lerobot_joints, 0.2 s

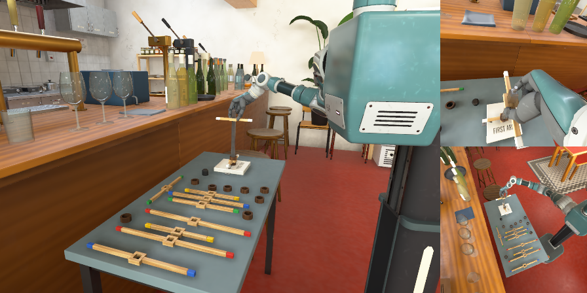R joints -28 62 56 72 80 -66 6, 367 -693 992, 27 33 -91, 75 -66 -1, 22, tips 15 21 124, 15 72 125, 6 45 64, -10 43 57, -22 42 52. Torso joints 733. Base. Camera 264 592 1215, 13 -95 -28, -99 -13 1
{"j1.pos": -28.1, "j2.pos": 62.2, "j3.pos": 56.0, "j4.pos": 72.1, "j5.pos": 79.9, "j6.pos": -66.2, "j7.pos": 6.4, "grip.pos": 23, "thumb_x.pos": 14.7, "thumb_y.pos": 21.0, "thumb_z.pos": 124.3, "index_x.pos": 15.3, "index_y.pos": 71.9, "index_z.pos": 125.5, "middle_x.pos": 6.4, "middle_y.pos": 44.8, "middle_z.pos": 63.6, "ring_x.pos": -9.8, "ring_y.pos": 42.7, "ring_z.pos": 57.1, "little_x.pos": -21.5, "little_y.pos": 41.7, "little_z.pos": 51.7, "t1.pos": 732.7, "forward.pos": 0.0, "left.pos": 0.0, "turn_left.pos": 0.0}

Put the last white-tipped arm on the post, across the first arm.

{"j1.pos": -25.5, "j2.pos": 59.4, "j3.pos": 50.5, "j4.pos": 69.6, "j5.pos": 80.0, "j6.pos": -61.5, "j7.pos": 2.7, "grip.pos": 7, "thumb_x.pos": 14.9, "thumb_y.pos": 28.7, "thumb_z.pos": 123.1, "index_x.pos": 16.0, "index_y.pos": 64.5, "index_z.pos": 124.2, "middle_x.pos": 6.4, "middle_y.pos": 44.8, "middle_z.pos": 63.3, "ring_x.pos": -10.0, "ring_y.pos": 43.2, "ring_z.pos": 56.4, "little_x.pos": -21.1, "little_y.pos": 41.7, "little_z.pos": 51.0, "t1.pos": 732.6, "forward.pos": -0.2, "left.pos": 0.0, "turn_left.pos": 0.0}
